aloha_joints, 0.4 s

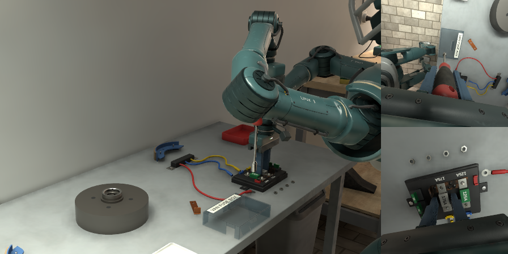R joints 97 15 -112 100 -86 69 -95, 403 -12 40, 0 0 -100, 3 100 0, 28. L joints 129 64 -90 126 -54 108 151, 291 244 311, 0 0 -100, 99 -12 0, 34. Torso joints 347. Base. Camera -286 1294 652, 57 -76 -31, -80 -60 2
[2.248, 1.118, -1.564, 2.203, -0.949, 1.876, 2.631, 0.31, 1.693, 0.254, -1.946, 1.751, -1.509, 1.213, -1.653, 0.26, 0.347, 0.000, 0.000, 0.000]

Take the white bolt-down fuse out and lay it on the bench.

[2.248, 1.118, -1.563, 2.203, -0.948, 1.877, 2.631, 0.00, 1.688, 0.253, -1.950, 1.748, -1.515, 1.208, -1.652, 0.09, 0.347, 0.000, 0.000, 0.000]
